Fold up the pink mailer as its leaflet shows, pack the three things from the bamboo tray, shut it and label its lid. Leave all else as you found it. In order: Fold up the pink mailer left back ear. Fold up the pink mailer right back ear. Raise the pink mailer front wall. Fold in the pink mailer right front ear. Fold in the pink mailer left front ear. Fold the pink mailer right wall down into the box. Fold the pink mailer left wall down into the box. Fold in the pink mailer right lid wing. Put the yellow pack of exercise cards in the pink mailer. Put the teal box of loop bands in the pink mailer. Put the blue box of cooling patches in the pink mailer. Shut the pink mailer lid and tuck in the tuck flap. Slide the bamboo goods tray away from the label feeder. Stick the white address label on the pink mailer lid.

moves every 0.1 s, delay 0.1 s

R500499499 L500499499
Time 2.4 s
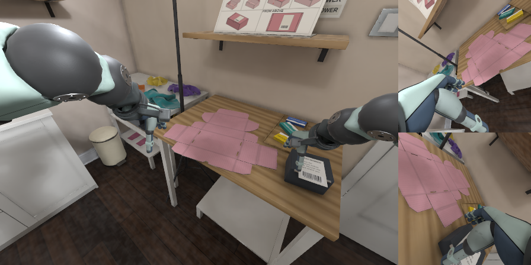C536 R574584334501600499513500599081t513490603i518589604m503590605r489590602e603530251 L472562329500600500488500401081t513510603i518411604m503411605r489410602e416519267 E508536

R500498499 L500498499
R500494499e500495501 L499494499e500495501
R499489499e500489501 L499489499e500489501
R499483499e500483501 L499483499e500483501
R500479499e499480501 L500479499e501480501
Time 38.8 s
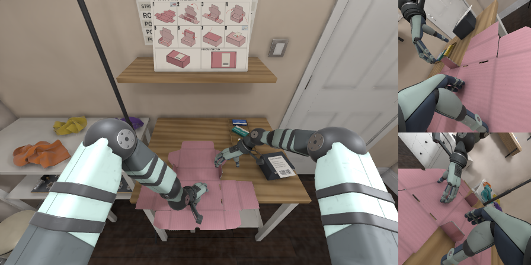C542 R533646355496600500400496500081t512490603i518589604m503590605r489590602e571559304 L501666325502600504442504419081t513511603i518411604m503410605r489410602e457554303 E500542

hold
R500501501 Lm499502502
hold
R500501500
hold
Lm500502501
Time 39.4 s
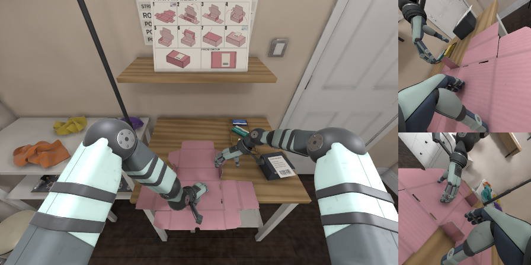C542 R533646355496600500400496499081t512490603i518589604m503590605r489590602e571559304 L501666325502600504442505419081t513511603i518411604m503410606r489410602e457554303 E500542

hold
Lt504488503
hold
Lt503489503
hold
Lt503488503
hold
hold
hold
Lt503487503
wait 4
Lm499502501
Lt503486504
hold
hold
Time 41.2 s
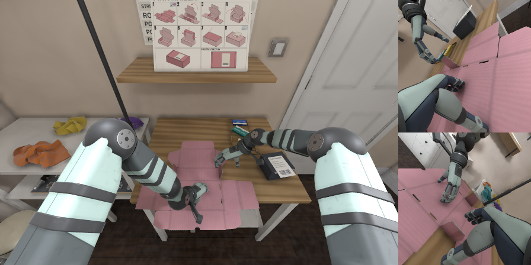C542 R533646355496600500400496500081t512490603i518589604m503590605r489590602e571559304 L501666325502600504442504419081t513511603i518411604m503410605r489410602e457554303 E500542

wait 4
Lt503486503
hold
R508501492501501502500 L497504499499501500500m500503501
R523502476502504507500e529488488 L496492500499503501500
R535502464503506511500 L494485503500509500500e485488497
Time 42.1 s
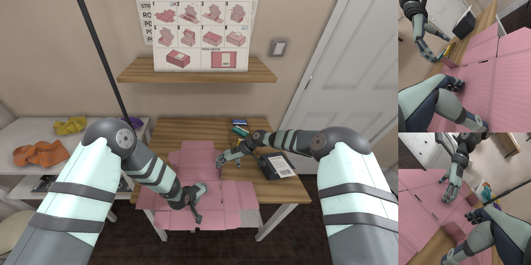C542 R538647351492600501400492502081t512490603i518589604m503590605r489590602e577556300 L501665324501600502440503420079t515503605i518411604m503411606r489410602e456552302 E500542

R538500457504506513500 L493487504500517500500t500497501m500501500e477492499
R535502454504506514500 L490493505500523500500t498509498m500498499
R530505454504507515500 L488496508500526500500t497512497
R524510453504508515500 L489498510499526500500
R519514450504508516500 L490499511499525501500
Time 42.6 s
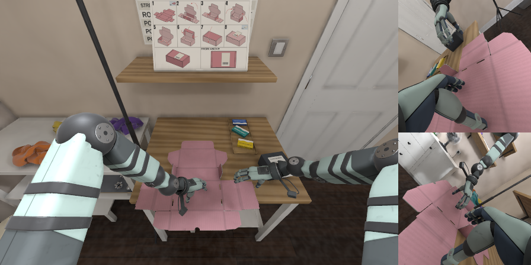C542 R554649328468594511407467512081t512490603i518589604m503590605r489590602e599556287 L496661328501600501414502449081t513508604i518411604m503411605r489410602e446550302 E500542

R514517448504508518500 L491500511500525501500
R512517447505508518500 L492500510500525500500t500501500
R507519448505509518500 L493503509499523500500
R500522452504508517500 L494507509499520501500
R495525458504508516500 L496511507500515501500
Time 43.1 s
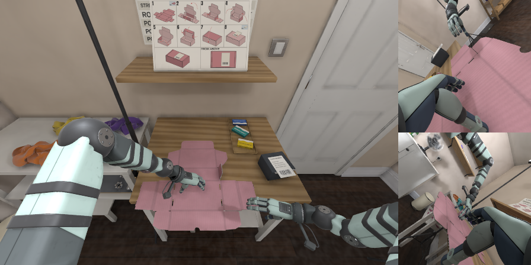C542 R558659302443578525425438521081t512490603i518589604m503590605r489590602e616576273 L492662334500600500401500489081t513511603i518411604m503410605r489410602e445556304 E500542

R489525466504507514500 L497513504500507500500
R485525472504506513500 L498513500
R482525475503506512500 L499510499
R481526476503506512500
R479526478503505511500
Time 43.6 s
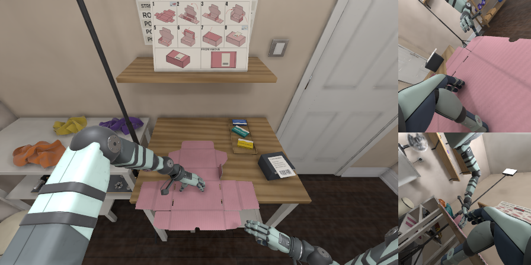C542 R550671289430560538445420524081t512490603i518589604m503590605r489590602e614605266 L492666336502600501400502496081t513511603i518411604m503411604r489410602e445561306 E500542

R475525480502505511500 Lm500500502
R468525482502505509500
R461522487501504507500e479539476 L498508498m499499502
R457516496e481526487
R456512502e484518495
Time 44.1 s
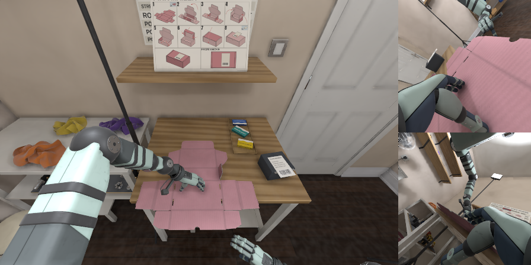C542 R535681282424548544458412525081t512490603i518589604m503590605r489590602e606625255 L492666336503600501400503496081t513511603i518411604m504411605r489410602e445561306 E500542

R456511504e484516498 Lm499499502
R466508503e488513498 Lm499498502
R483503502
Lt500499500
hold
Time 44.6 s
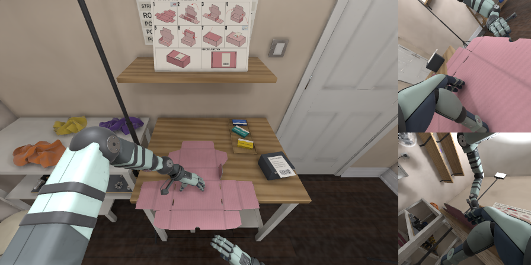C542 R519685283424548544458413525081t512490603i518589604m503590605r489590602e600632253 L492666336503600501400503496081t513511603i518411604m504411606r489410602e445561306 E500542

hold
R500500500
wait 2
Lm498498501
hold
Lt499499500
hold
Lm498498500
Lt500498500
R499500502 Lt500497500
R495499513 L500509499t500497501
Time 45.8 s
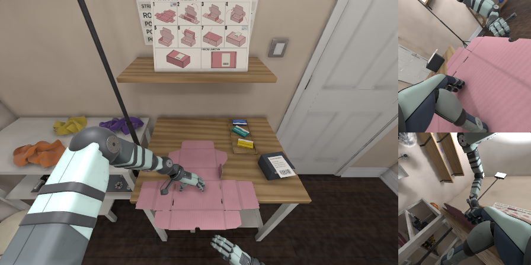C542 R519685283424549544458413525081t512490603i518589604m503590605r489590602e600632254 L492666336503600501400503496081t512510603i518411604m504410605r489410602e445561306 E500542

R490495524 L500510499t500495501
R491484524499499497500 Lt501494502
R496473519496498493500 Lt501493502
R502464515493496488500 Lt500493502
R503459515491495484500e535442518 L499511497t500494501m499500502
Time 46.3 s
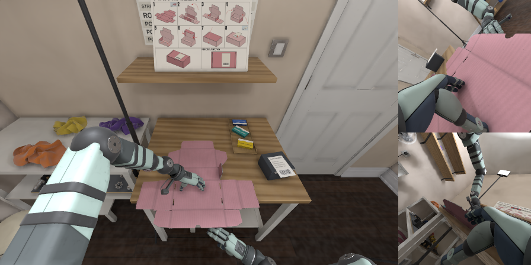C542 R516678293427555541452417527081t512490603i518589604m503590605r490588603e606620264 L492666337502600501400502496081t513510603i518411604m503409604r489410602e445561306 E500542

R500459518489496481500 Lt500495501
R496462522488498479500r499503499 Lt499496500
R493470527488499477500r499504499
R492477531488499476500r498506498 Lm500501502
R492486533488499477500 Lt500496501m500502502
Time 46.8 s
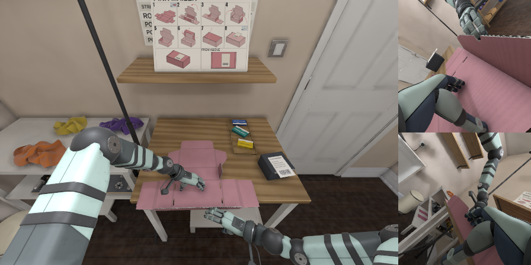C542 R516663301448581526428442537081t512490603i518589604m503590605r491587603e615599270 L492666337502600501400502496081t513509603i518411604m502409605r489410602e445562306 E500542

R493493533488500477500r497507498 Lm501502502
R495499532488500477500r496507498
R497501528490501479500r496507498e467471537 Lm501502501
R499502518494501486500r496505498e479484522
Rr495506498 Lm501503501
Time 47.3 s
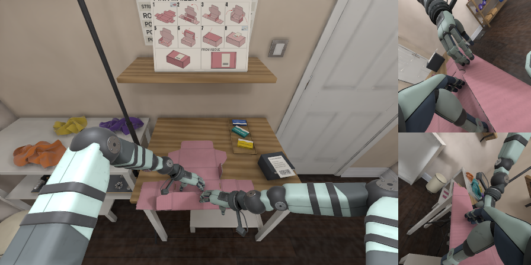C542 R514660315484598507411482543081t512490603i518589604m503590605r493589602e605582288 L492666337503600501400503496081t513510603i518411604m503409605r489410602e445562306 E500542

hold
Rm499499500r493507499
R501504507r492507499 Lm502503502
Rr491507499
Rr490507498 Lm502504502
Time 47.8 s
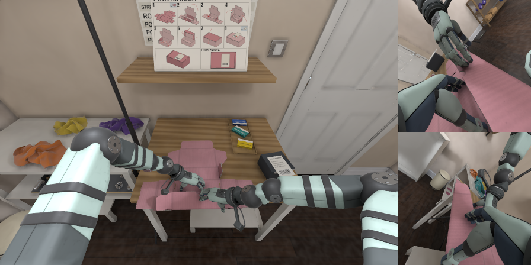C542 R514659316488599506410486542081t512490603i518589604m504590605r494589602e603580290 L492666337502600501400502495081t512510603i518411604m502409605r489410602e445562307 E500542

R502504507
Rr489507498
R503504507r488507498 Lm503504502
Lm503505503
R503504508r487507498
R503504508
R504504508r486506499
Rr486501500 L499511496m503506502
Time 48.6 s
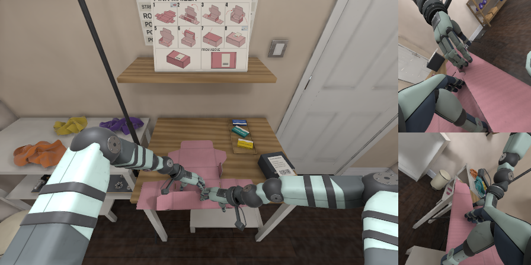C542 R515659317488599506410487542081t512490603i518589604m503590605r491594601e603580290 L492666337503600502400503495081t513509603i518411604m503409606r489410602e445562306 E500542

R503504505r486500500
R504504506r487498500
Rr488497500
R504503506r488495501 Lm503507501
R505503506
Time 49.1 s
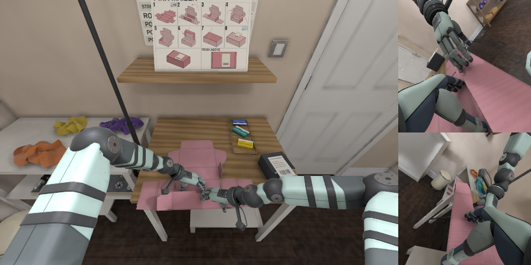C542 R516659316488599506410487541081t512490603i518589604m503590605r489596600e604580289 L492666337503600502400503495081t513509603i518411604m503409605r489410602e445562306 E500542

Rr488493502
R506503506r489492502
R506503506r489491502 Lm504508502
R506503506r489489503
R506504506r490489503
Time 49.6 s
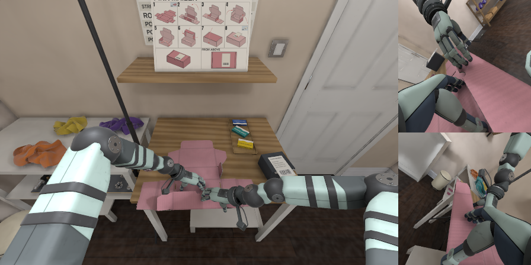C542 R516659316488599506410487541081t512490603i518589604m503590605r489595600e604580289 L492666337502600502400502495081t513510603i518411604m503409605r489410602e445561306 E500542

R506504506r490489503
Rr491488503 Lm504509502
R507504505r491488503
Rr491487503
R507505505
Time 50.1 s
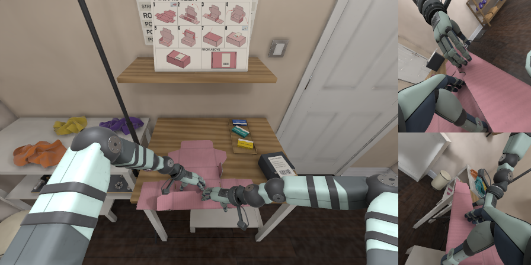C542 R517659316488599506410486541081t512490603i518589604m503590605r488593601e605580288 L492666337502600502400502495081t513510603i518411604m503409605r489410602e445561306 E500542

Rr492488503 Lm504510503
R507505505498504498500r493488503
Rr493487503
R507505504
Lm504511502
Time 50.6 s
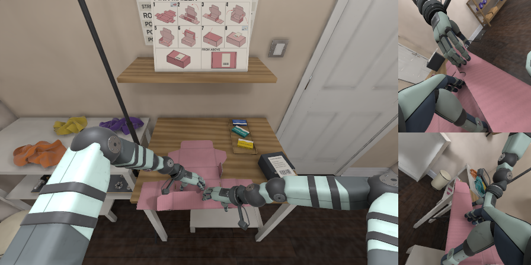C542 R518659317488599506410487541081t512490603i518589604m503590605r488591602e605579288 L492666337503600502400503495081t513510603i518411604m503409605r489410602e445561306 E500542

R507506504r494488503
hold
R507506504
Lm504511502
R507506504r494487502
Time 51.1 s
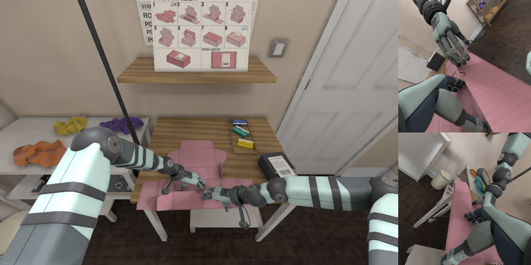C542 R518659317488599506410486541081t512490603i518589604m503590605r488591602e606579287 L492666337503600502400503495081t513510603i518411604m503409605r489410602e445561306 E500542

Lt499495501
R507506503r495487502 Lm504512502
hold
R507506503r495489502
hold
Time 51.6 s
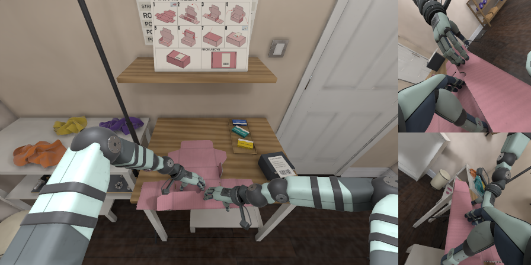C542 R519659317488599506410486542081t512490603i518589604m503590605r488589602e606579287 L492666337503600502400503495081t513510603i518411604m503410605r489410602e445561306 E500542

R506506503
R506506502r496490503
R507506502 Lt498495501m504512502
hold
R506506503
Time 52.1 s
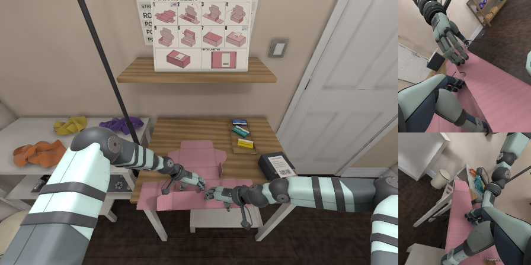C542 R520659317488599506410486542081t512490603i518589604m503590605r489591602e607579286 L492666337503600502400503495081t513510603i518411604m503410605r489410602e445561306 E500542

Lm504512502
R506506503
hold
R506506503
hold
